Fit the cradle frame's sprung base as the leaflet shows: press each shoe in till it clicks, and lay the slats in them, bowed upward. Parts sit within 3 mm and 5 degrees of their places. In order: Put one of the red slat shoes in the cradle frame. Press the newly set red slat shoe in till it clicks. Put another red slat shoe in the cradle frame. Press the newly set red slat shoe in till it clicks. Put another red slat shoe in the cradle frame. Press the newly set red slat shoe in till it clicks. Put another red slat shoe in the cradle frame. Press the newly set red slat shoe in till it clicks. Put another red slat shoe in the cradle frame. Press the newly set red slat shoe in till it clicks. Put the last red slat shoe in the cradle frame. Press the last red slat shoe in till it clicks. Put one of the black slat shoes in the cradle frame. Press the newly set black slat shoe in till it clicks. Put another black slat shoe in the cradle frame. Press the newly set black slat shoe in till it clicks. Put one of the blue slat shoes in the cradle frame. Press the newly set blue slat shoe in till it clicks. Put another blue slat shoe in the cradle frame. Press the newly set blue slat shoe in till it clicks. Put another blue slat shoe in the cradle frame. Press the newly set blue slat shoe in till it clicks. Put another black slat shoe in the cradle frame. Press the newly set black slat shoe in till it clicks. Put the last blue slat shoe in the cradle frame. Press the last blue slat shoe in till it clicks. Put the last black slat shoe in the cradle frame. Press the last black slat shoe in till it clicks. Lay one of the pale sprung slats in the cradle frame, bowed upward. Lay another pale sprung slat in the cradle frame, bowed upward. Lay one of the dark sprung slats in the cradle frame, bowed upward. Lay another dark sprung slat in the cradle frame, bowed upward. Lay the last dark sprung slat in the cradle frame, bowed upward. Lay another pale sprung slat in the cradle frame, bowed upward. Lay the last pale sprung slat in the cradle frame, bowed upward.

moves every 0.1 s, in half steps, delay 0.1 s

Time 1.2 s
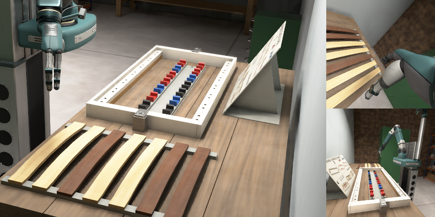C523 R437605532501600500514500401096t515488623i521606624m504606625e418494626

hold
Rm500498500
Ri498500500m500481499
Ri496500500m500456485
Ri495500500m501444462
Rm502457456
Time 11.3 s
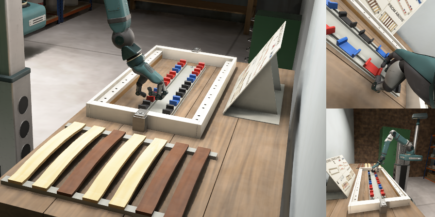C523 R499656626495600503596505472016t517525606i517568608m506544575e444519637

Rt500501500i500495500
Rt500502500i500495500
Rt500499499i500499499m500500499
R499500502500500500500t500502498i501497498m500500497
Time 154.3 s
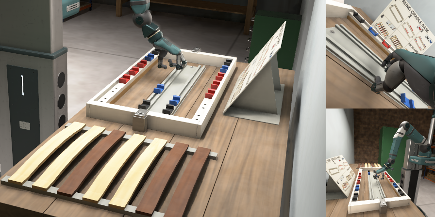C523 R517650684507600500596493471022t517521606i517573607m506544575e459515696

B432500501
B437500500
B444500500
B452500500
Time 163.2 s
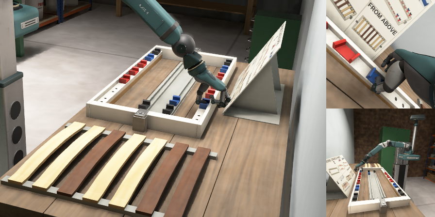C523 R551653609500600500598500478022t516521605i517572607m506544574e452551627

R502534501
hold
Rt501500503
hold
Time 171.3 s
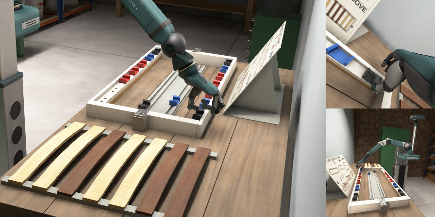C523 R543648584500600499594500466022t517521607i517573608m506543574e447544615

R504530502
R500530500
R500526500
R499530502
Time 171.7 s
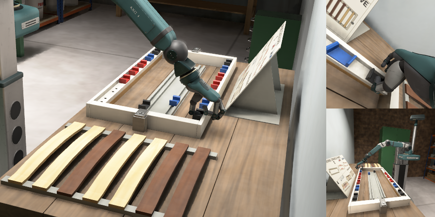C523 R544652584500600500594500465021t517521605i517572608m506543574e448549615

R500536500
hold
R500534500t500501502
hold
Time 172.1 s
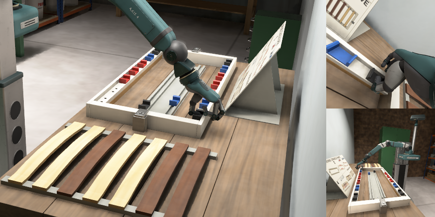C523 R544653584500600500594500465021t517522605i517572608m506543574e448550615

hold
R502516501t500500503i500501500
R500496504
R488470516501500498500
R473448534503500499500
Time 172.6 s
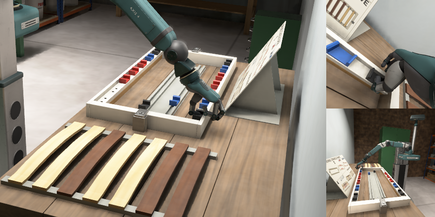C523 R544652584499600501594501465021t517522607i517573608m506543574e448546616

R452454559506502501500t500499500
R437484576510502502500t500500499
R430506586510502502500
R433510590507498503500t500500499
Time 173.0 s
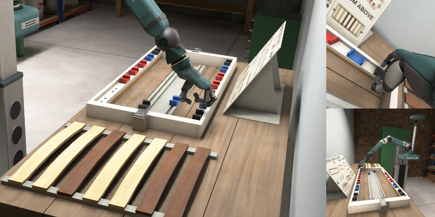C523 R533645596499600505593503464022t517521607i517573608m506543574e445529621

R440514593505494503500
R452518592504490502500
R465518574501490503500
R475512552499492502500
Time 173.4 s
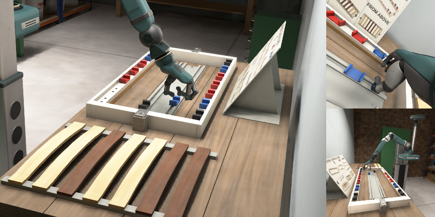C523 R521648615498600508595505469022t517521607i517573608m506543574e444523628

R488506530500494500500
hold
hold
hold
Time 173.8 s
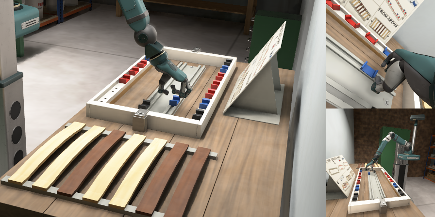C523 R519650620497600507596505472022t517521607i517573608m506543574e444523630

R500512500
R500524500
R502532501
R502530501t500505500i500495500
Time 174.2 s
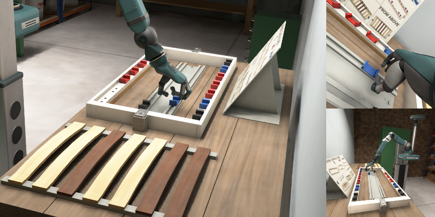C523 R519653620497600508596505472022t517521607i517573608m506543574e445526630

R499522502
Ri501495500
R500502500i501495500
Ri500495500
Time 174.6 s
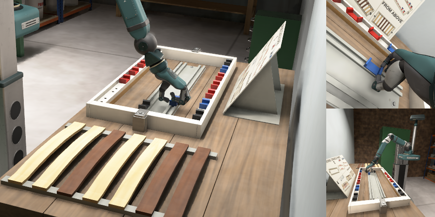C523 R519657620497600508596505472015t517526607i517568608m506543574e446528629

Rt500501500i500495500
Rt500499499i500499499
Rt500502498i500497498m500500498
Rt501505498i501495497m500500497
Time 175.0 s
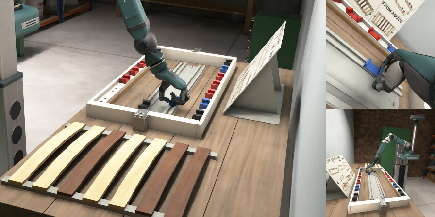C523 R519657620497600508596505472014t517526606i518565608m506543574e446528629

R500498500t501506498m500500497
R500484500t500506499i501493498m500500497
R497464501t500506498i501492497m500500497
R484444501m500500497
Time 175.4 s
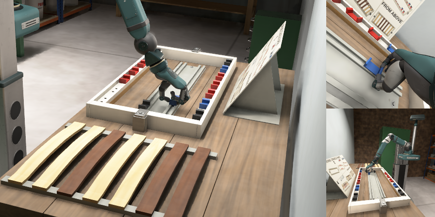C523 R519654620497600508596505472011t517528606i518565608m507543570e445525630

R464436505m500500497
R433452510
R406478517500500500500m500500497
R391492519498498499500
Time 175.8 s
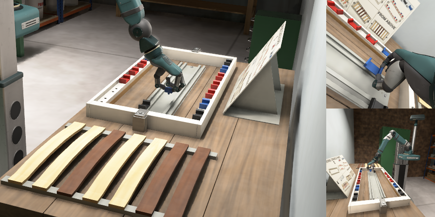C523 R510644621498600507596504472011t518528606i517565608m507543567e438513631

R388496518m500500497
R388496518
R389498518500500500500
R391498519498500499500m500501499
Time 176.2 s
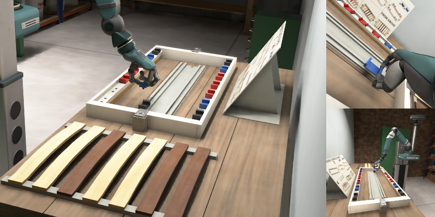C523 R487643625499600506596503472011t518528606i517565608m507543564e432505632

R398498518
R421498513
R445498509
R473500505
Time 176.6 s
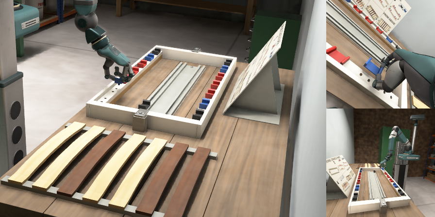C523 R468642628500600505596502472012t518528606i517565608m507544563e429501632

R492500503500498500500
R500500500
hold
hold
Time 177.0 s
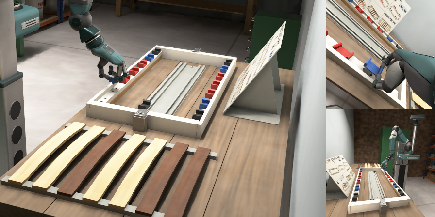C523 R466642628500600505596502473012t518528606i517565608m507544563e429501632

R500516500499498502500
R500530500497496501500
R500532500
R502524501
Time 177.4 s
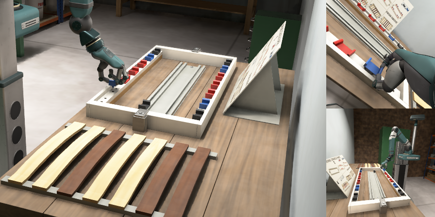C523 R466647628499600504597502474012t518528606i517565608m507544563e432505631

R499518502
R500514500
R500510500
hold
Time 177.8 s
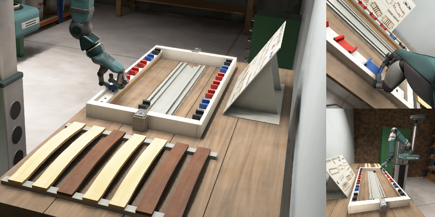C523 R466650628499600504597502474012t518528606i517565608m507544563e435508631

hold
Rt499504499i501493497
Rt500501499i501498499
Rt500499500i500501500
Rt500496501i500503500
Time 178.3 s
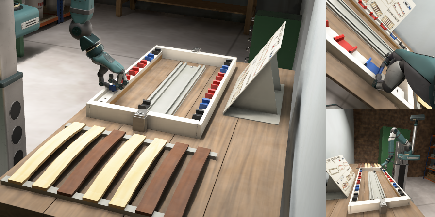C523 R466650628499600504597502475012t517528606i518565608m507544563e435508631

Rt499494501i499505500
Rt499492502i499507499m500499505
Rt499492501i499505499m500499507
Ri500502500m500499507
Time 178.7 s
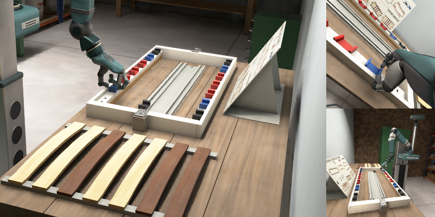C523 R466650628499600504597502474020t517523606i517572608m507544566e435508631

R497500501t500495500m500500506
R496486503498498499500i500499500m500500504
R493476510498494499500
R483480523496488498500t500502500m500500502
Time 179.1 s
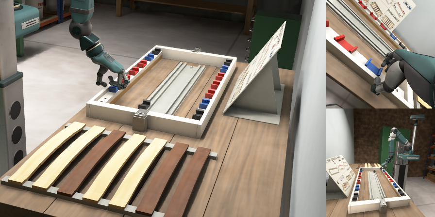C523 R465648629499600503597502475025t517518606i517572608m507543573e433506632

R475496535495484497500t500504500
R480518528496486498500
R490534515
R497538505
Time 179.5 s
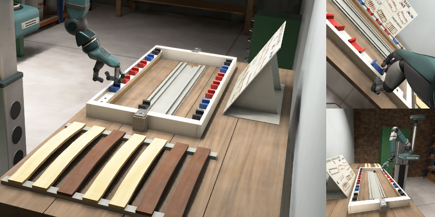C523 R461649634500600500599500484022t517521606i517572608m507543574e436509634

R499532502
R499526502500500500500
R496530503
R496528503i499502504
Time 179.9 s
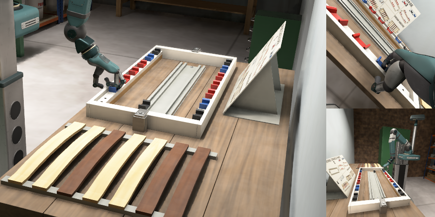C523 R462653634502600500599498484021t517521606i517571604m507543574e439513634

Ri499503506
R495524502
Ri498504508m499501500
Ri498505509
